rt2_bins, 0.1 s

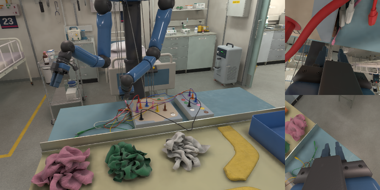R 432 -530 254, 45 -40 -80, -66 -75 0, 21. L 280 -133 59, -64 -1 -77, 1 -100 0, 40. Base. Camera 1483 -239 630, -89 17 -42, 20 98 -3

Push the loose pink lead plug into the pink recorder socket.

0 128 128 128 128 128 128 198 124 128 124 128 128 128 182 128 128 128
